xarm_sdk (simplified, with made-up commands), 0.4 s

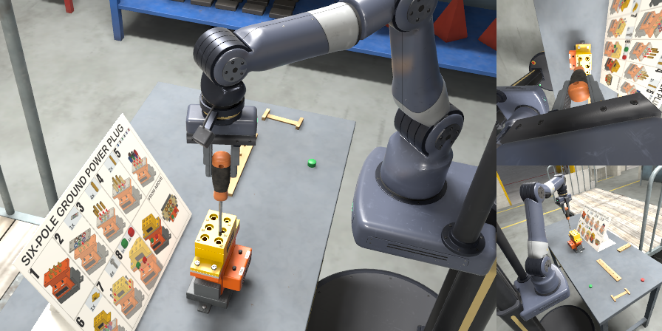R 409 359 1175, -1 0 -100, 97 26 -1, 31. Base. Camera 187 1100 1893, 17 -72 -68, -96 -27 4
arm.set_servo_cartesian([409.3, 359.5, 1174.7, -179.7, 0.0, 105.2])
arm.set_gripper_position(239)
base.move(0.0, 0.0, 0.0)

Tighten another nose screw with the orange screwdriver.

arm.set_servo_cartesian([410.5, 394.4, 1163.3, -179.8, 0.0, 157.1])
arm.set_gripper_position(164)
base.move(-0.1, 0.0, 0.0)
